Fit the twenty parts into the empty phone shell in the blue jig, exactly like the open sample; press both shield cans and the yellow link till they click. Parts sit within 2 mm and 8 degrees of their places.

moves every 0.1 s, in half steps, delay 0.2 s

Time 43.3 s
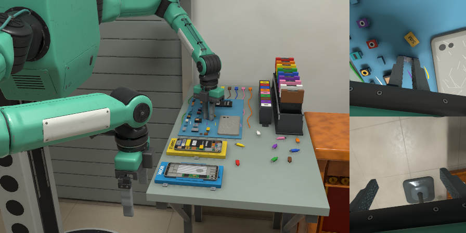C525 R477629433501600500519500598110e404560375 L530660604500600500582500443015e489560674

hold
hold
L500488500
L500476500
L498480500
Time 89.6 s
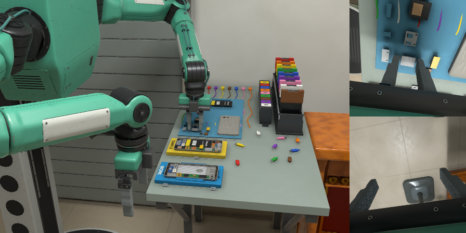C525 R477629433501600500519500598110e404560375 L515659579499600501599501483030e500566662

L498500500
hold
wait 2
L500498502500500500497
hold
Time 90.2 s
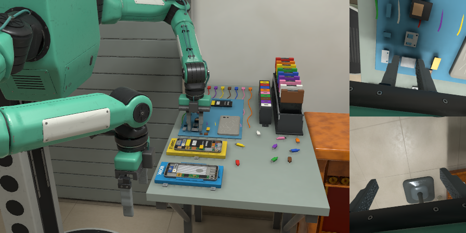C525 R477629433501600500519500598110e404560375 L515660579499600501599501483030e500566662

L498498500500500498497
hold
L498500500500500500497
hold
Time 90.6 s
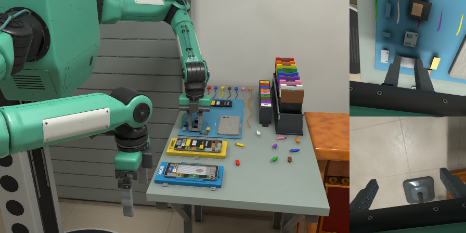C525 R477629433501600500519500598110e404560375 L515660579500600501599500483024e500566662

hold
L498498502500500500496
L498498502500500500508
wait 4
L500488500
L500476498
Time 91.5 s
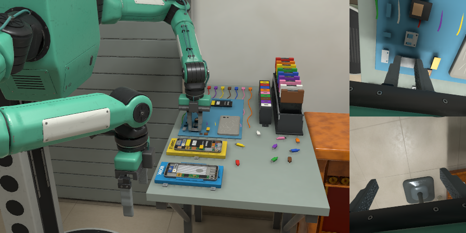C525 R477629433501600500519500598110e404560375 L515660579500600501599501483024e500566662

L498464482
L498460460
L501464426e545494444
L501474400e559502417
